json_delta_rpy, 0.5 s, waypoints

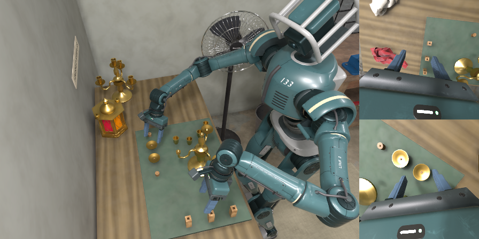R 611 -128 87, 26 25 -93, 69 -72 0, 66. L 498 335 273, 31 8 -95, -11 -99 -11, 66. Base. Camera 652 745 1081, -14 -69 -72, -97 23 -3

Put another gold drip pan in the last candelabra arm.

{"right": {"position": {"x": 10.4, "y": 1.8, "z": -17.4}, "rotation": {"roll": 0.0, "pitch": 0.1, "yaw": 0.7}}, "left": {"position": {"x": -0.1, "y": -0.1, "z": 0.1}}}
